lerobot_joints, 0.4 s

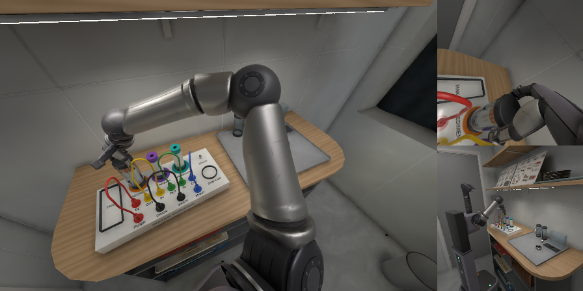R joints 141 26 43 100 -70 -39 41, 541 -29 1035, -2 0 -100, 93 35 -2, 65, tips 12 0 105, 20 78 105, 6 78 105, -8 34 53. Torso joints 734. Base. Head -43 45. Camera 111 -57 1410, 52 -48 -70, -68 -74 0
{"j1.pos": 140.9, "j2.pos": 26.1, "j3.pos": 43.2, "j4.pos": 100.2, "j5.pos": -70.1, "j6.pos": -38.9, "j7.pos": 40.5, "grip.pos": 81, "thumb_x.pos": 12.1, "thumb_y.pos": 0.0, "thumb_z.pos": 104.5, "index_x.pos": 20.1, "index_y.pos": 77.9, "index_z.pos": 105.2, "middle_x.pos": 5.7, "middle_y.pos": 78.0, "middle_z.pos": 105.4, "ring_x.pos": -8.3, "ring_y.pos": 34.4, "ring_z.pos": 52.7, "t1.pos": 734.1, "forward.pos": 0.0, "left.pos": 0.0, "turn_left.pos": 0.0, "pan.pos": -42.5, "tilt.pos": 44.7}

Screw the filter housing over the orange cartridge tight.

{"j1.pos": 115.0, "j2.pos": 35.2, "j3.pos": 71.1, "j4.pos": 79.8, "j5.pos": -45.9, "j6.pos": -60.9, "j7.pos": -41.2, "grip.pos": 81, "thumb_x.pos": 13.0, "thumb_y.pos": 0.3, "thumb_z.pos": 104.6, "index_x.pos": 20.2, "index_y.pos": 77.8, "index_z.pos": 105.2, "middle_x.pos": 5.6, "middle_y.pos": 78.5, "middle_z.pos": 105.4, "ring_x.pos": -8.2, "ring_y.pos": 34.0, "ring_z.pos": 55.5, "t1.pos": 735.5, "forward.pos": 0.0, "left.pos": 0.1, "turn_left.pos": 0.0, "pan.pos": -42.5, "tilt.pos": 44.7}
